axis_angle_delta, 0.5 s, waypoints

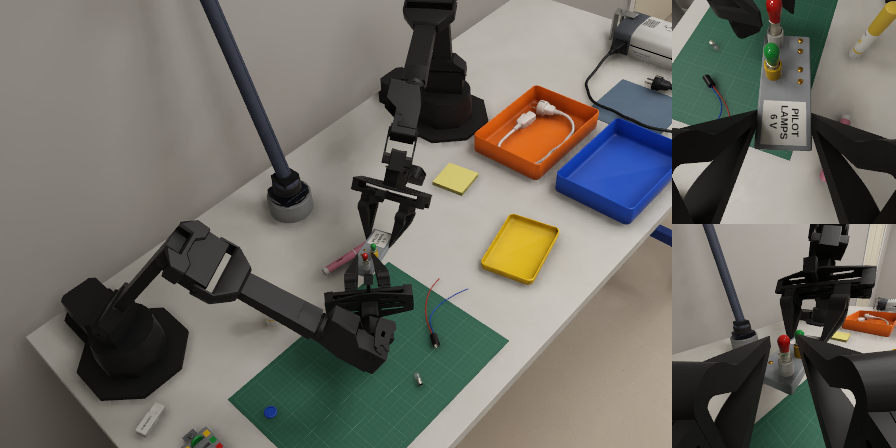R 344 -98 153, -74 68 0, 68 74 0, 24. L 307 -21 124, 18 -57 -80, -96 -27 -2, 45. Camera 987 -656 1109, -56 44 -71, 70 71 -11

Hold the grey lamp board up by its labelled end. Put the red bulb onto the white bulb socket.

right position: 1.3 -1.0 0.8; rotation: 0.54 -0.81 0.23 14.3
left position: 0.0 0.0 0.0; gripper: 3.5
